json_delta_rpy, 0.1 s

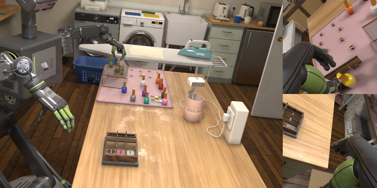R 385 -311 1059, 1 0 -100, 99 15 1, 96, tips 15 -12 123, 21 106 124, 4 106 125, -13 107 122, -28 104 102. L 102 794 947, 8 3 -100, -92 -39 -8, 25, tips 15 -27 124, 24 -67 126, 6 -67 125, -10 -40 66, -21 -40 59. Base. Camera 957 -1091 1626, -30 86 -41, 92 37 11

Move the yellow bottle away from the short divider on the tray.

{"left": {"position": {"x": 1.4, "y": -2.5, "z": -0.4}}}
